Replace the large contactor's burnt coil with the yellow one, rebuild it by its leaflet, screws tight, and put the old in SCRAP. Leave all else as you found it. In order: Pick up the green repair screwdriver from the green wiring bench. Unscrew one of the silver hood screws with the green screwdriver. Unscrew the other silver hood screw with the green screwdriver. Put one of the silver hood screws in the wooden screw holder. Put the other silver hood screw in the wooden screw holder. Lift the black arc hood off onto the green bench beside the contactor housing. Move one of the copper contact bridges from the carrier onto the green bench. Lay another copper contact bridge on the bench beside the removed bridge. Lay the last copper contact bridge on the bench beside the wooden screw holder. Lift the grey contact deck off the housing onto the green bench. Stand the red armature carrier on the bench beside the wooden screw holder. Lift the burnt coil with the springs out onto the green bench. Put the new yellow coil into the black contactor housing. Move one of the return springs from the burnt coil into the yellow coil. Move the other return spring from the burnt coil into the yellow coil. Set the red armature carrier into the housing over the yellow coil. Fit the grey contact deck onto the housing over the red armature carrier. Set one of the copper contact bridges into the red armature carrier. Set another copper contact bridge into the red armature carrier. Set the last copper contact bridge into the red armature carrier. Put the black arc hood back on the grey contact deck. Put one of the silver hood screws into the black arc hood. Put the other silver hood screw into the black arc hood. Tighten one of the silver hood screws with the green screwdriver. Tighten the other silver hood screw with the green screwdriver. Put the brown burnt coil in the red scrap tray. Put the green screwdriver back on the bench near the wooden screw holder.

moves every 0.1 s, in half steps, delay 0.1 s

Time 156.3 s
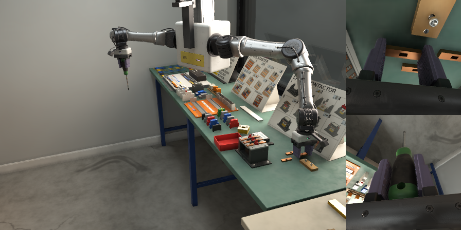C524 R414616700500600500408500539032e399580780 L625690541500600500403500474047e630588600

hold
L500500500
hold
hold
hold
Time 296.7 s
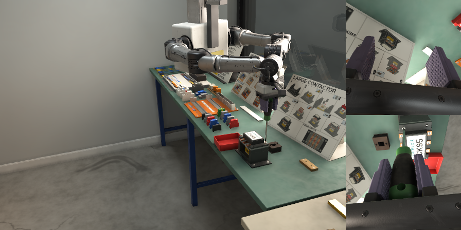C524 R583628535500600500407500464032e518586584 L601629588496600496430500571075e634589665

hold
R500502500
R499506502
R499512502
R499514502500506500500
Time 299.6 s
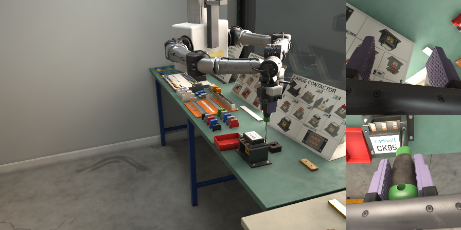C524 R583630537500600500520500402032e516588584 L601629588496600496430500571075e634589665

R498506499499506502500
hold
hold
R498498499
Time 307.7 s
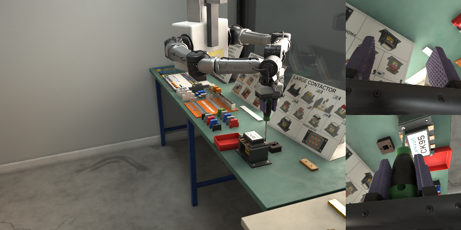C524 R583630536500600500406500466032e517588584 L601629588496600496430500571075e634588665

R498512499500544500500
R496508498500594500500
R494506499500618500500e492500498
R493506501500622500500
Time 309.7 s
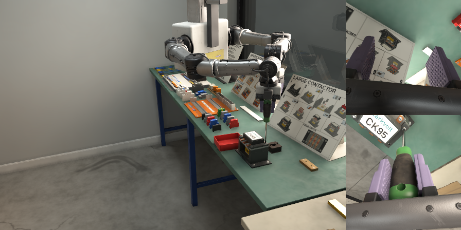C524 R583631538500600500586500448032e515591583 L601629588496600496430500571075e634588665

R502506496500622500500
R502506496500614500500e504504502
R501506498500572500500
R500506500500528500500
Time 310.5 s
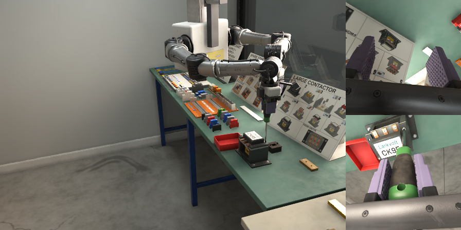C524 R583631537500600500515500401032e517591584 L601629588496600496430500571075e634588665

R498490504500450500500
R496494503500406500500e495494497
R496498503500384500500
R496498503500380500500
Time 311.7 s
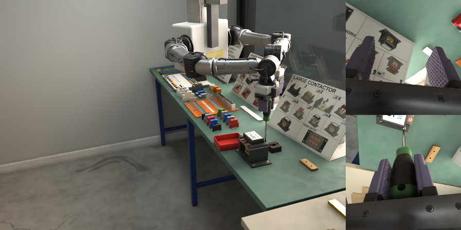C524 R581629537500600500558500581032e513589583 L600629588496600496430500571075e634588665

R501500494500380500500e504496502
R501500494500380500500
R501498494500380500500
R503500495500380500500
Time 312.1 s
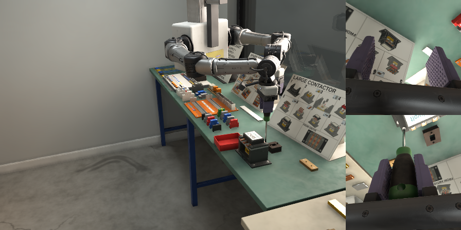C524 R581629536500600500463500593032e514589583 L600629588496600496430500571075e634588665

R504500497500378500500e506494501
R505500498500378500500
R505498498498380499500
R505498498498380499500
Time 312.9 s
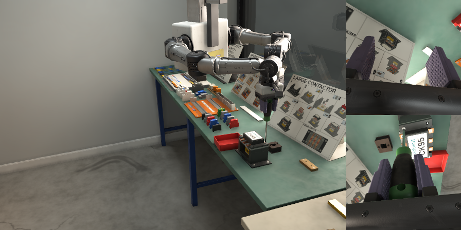C524 R583630535500600500406500466032e517588584 L601629588496600496430500571075e634588665

R498512499500546500500
R496508500500594500500
R496506500500616500500e495500497
R495506502500614500500
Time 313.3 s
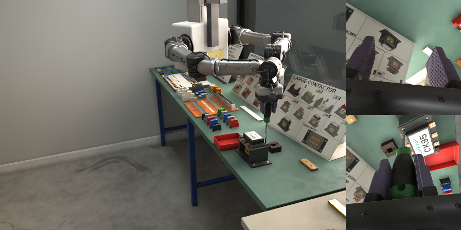C524 R582631535500600500402500520032e516589584 L600629588496600496430500571075e634588665

R497506501500574500500
hold
R500506500500506500500
hold
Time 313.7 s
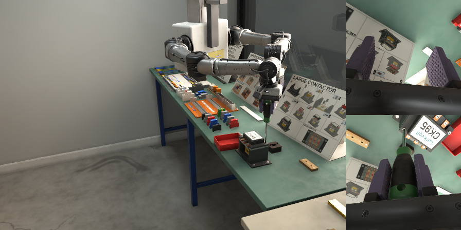C524 R582631535500600500413499550032e516589584 L601629588496600496430500571075e634588665

R499506502498506499500
R499508502498530499500
R497508501500554500500
R497508501500566500500
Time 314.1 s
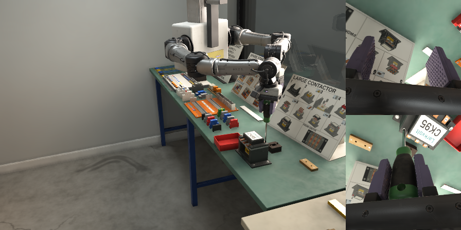C524 R582631535500600500425499566032e516589584 L600629588496600496430500571075e634588665

R496508503498570499500
R498508504498570499500e490500497
R498508504498570499500
R498508504500570500500
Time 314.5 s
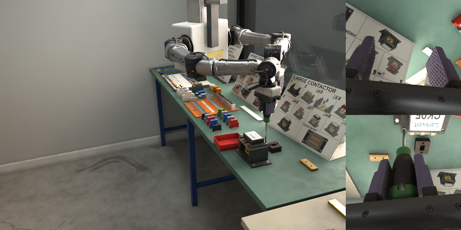C524 R581631536500600500467500594032e514589583 L600629588496600496430500571075e634588665

R498508504498570499500
R498508504498568499500
R501508503500570500500
R501508503500570500500
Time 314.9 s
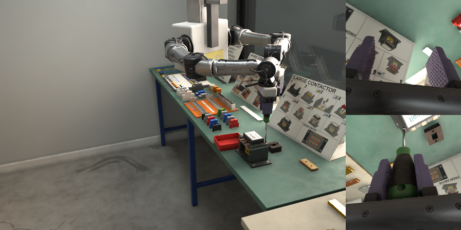C524 R581631537500600500516500599032e514590583 L600629588496600496430500571075e634588665

R501508503498570499500e497498496
R501508503498570499500
R501508503498570499500
R501508503498570499500
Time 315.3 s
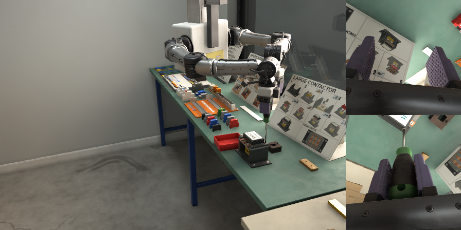C524 R581631537500600500567500574032e514590583 L601629588496600496430500571075e634588665

R501508503498570499500
R501508503498568499500
R502508501500568500500
R502508501500570500500
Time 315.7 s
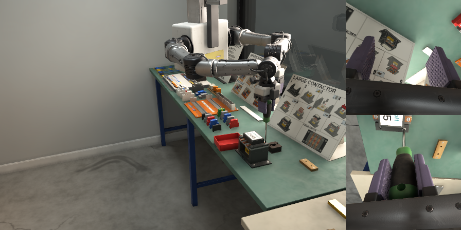C524 R582631538500600500592500539032e514591583 L601629588496600496430500571075e634588665

R502508501498570499500e498502499
R502508501497570501500e500500500
R502508501500572500500e503498499
R503508499500572500500
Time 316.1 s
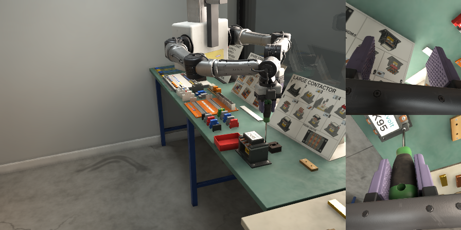C524 R582631538500600501600500490032e514590583 L601629588496600496430500571075e634588665

R502508501498572499500
R502508501497572501500
R501508498500570500500
R501508498500554500500
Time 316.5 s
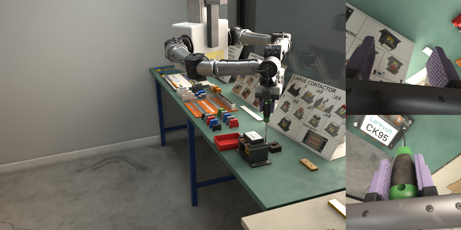C524 R583631538500600500581500441032e515591583 L601629588496600496430500571075e634588665

R499500502500488500500
hold
hold
hold
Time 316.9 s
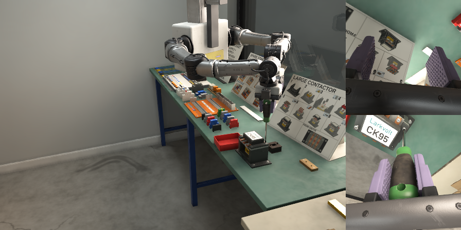C524 R583631538500600500586500449032e515591583 L600629588496600496430500571075e634588665

hold
R500502500499510502500
R500506500499518502500
R500506500500522500500
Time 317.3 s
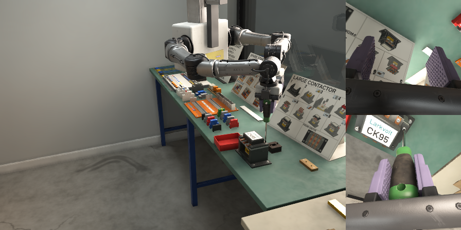C524 R583631538500600500583500444032e515591583 L601629588496600496430500571075e634588665

R498506499500522500500
R498506499500516500500
hold
hold
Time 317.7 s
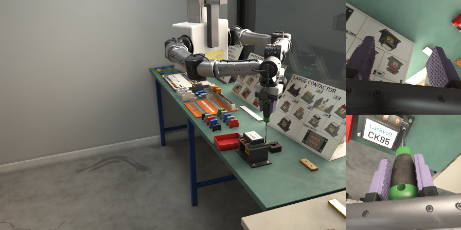C524 R583631538500600500577500436032e515591583 L601629588496600496430500571075e634588665

R500506500499494502500
R497504501499486502500
R497490501500488500500
R498474499500494500500
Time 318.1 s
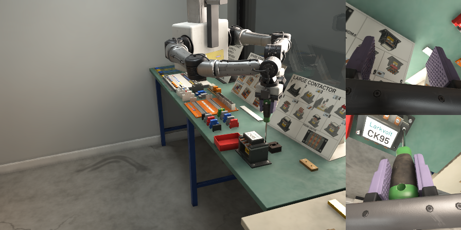C524 R583631538500600500581500442032e515591583 L601629588496600496430500571075e634588665

R497468501502490501500
R498474504500478500500e496480498 Le501500498
R493482505500460500500
R490486506500444500500
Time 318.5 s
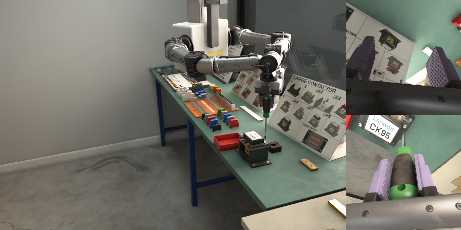C524 R582625539500600500590500456032e514588583 L601629588496600496430500571075e634588665

R488490510502428501500
R486492513500416500500
R484492514500404500500
R482494513502396501500e473492495 Le501500498
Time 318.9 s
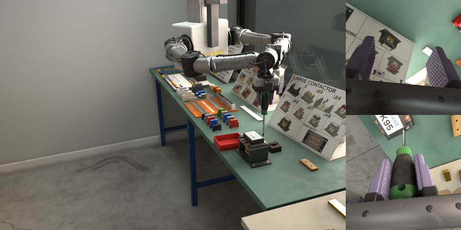C524 R579623542500600500597500526032e509588582 L600629588496600496430500571075e634588665

R484494514502394501500
R484494514500394500500
R483496516500394500500
R483498516502394501500
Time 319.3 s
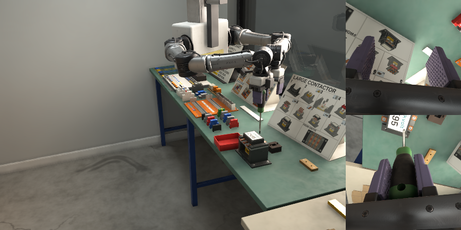C524 R576622545500600500558500582032e503587581 L600629588496600496430500571075e634588665

R482498513502394501500e474496498
R484498514501394498500e472492497
R482498513501394498500
R483500516502394501500
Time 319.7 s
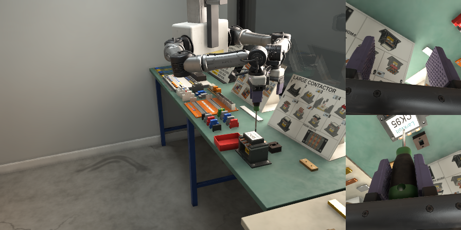C524 R571622548500600500473500596032e498587580 L600629588496600496430500571075e634589665

R484500514500394500500
R484502514500394500500
R481504515500394500500e479498498
R483504516502394501500e476498499
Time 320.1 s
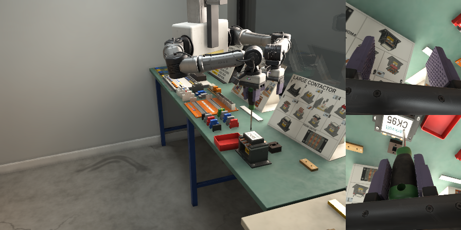C524 R568622552499600500412499548032e493587580 L600629588496600497430500571075e634589665

R484504514502394501500e478500500 Le501494498
R485506512501396498500e478502500
R484512514500404500500e478506500
R484508514500412500500
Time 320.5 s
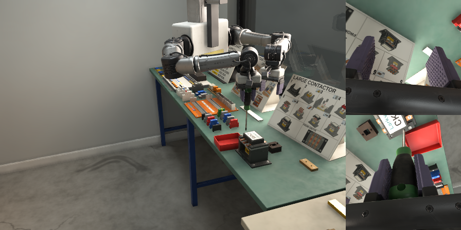C524 R564624555499600500403499476032e488588580 L600629588496600497430500571075e634588665

R488510510500426500500
R492512507501442498500
R495514506501460498500
R496516503502474501500
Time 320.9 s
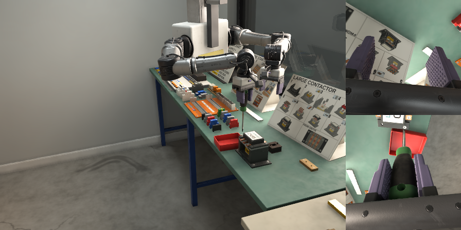C524 R562627556500600500419500441032e485590580 L600629588496600496430500571075e634588665

R497510501
R500502500500496500500
hold
R500500500
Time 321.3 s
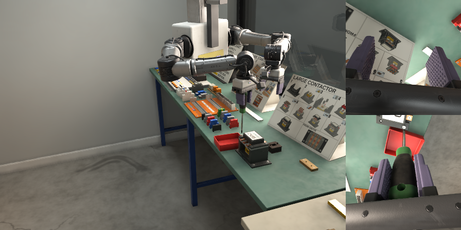C524 R562628556500600500421500438032e485590580 L600629588496600496430500571075e634588665

hold
R499504497500498500500
R500506496
R499506497498498499500
hold
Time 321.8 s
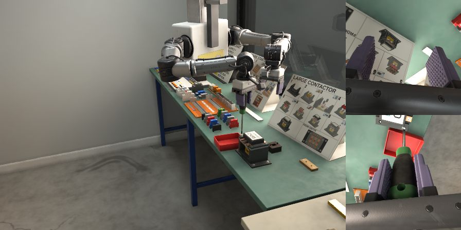C524 R562629556500600500422500437032e485591580 L600629588496600496430500571075e634588665

R500500500
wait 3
R500498500
hold
R501498498
hold
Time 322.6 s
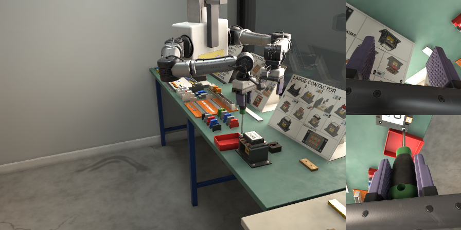C524 R562629556500600500422500437032e485591580 L600629588496600496430500571075e634588665

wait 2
R499502502
R499506502
R499508502
R500508500502508501500
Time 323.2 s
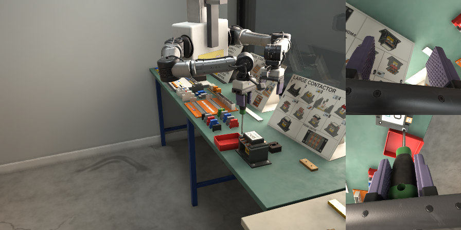C524 R562630556500600500422500437032e485591580 L600629588496600496430500571075e634588665

R499506497500550500500
R497504496500594500500e496496500
R495504497500616500500
R494504499498622499500
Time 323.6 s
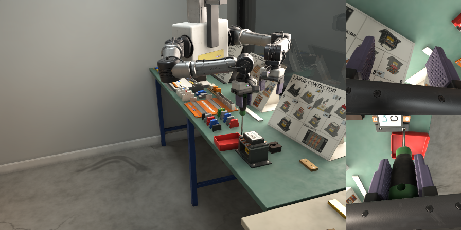C524 R562630555500600501402500478032e484591580 L600629588496600496430500571075e634589665

R493504501497622501500
R493504501499620502500
R495504502500620500500e493502501
R494504503497622501500
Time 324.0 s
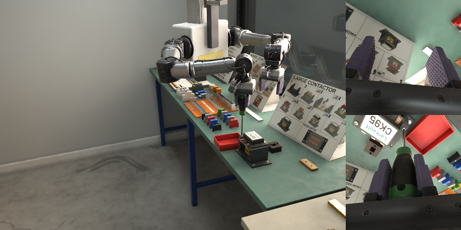C524 R561630556500600501422499563032e483592581 L601629588496600496430500571075e634589665

R495504504497622501500
R495504504499622502500e493500501
R497504505499622502500
R499504506499620502500
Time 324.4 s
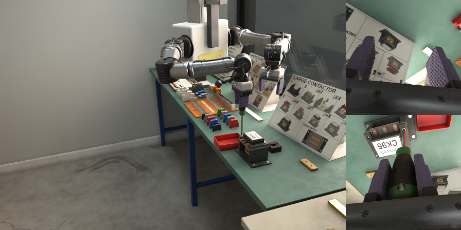C524 R560630557500600500501500600032e482592581 L601629588496600496430500571075e634589665

R500504504499620502500
R502504505499620502500e497500501
R502504505499622502500
R503504504499622502500
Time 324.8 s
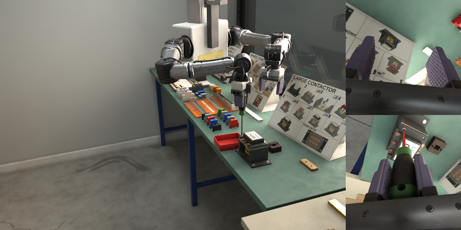C524 R560630558500600500579500562032e482593581 L601629588496600496430500571075e634589665

R504504502499620502500
R504504500499620502500e502500501
R504504500499620502500
R505504498500622500500
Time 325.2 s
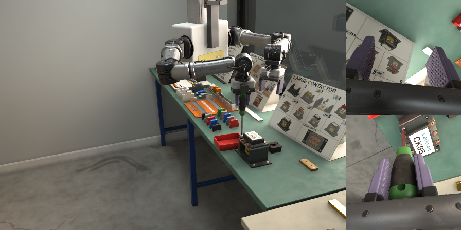C524 R562630558500600500597500477032e484593580 L601629588496600496430500571075e634588665

R504506497500622500500
R504506497499612502500e504500500
R501506498499570502500
R500506500500526500500
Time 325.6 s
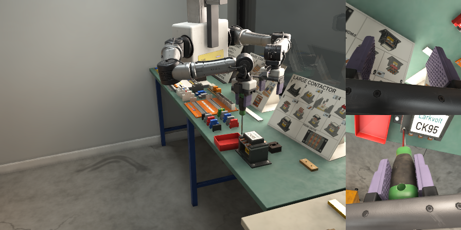C524 R563630558500600500549500413032e485593580 L601629588496600496430500571075e634588665

hold
hold
R499496502
R499488502499492502500
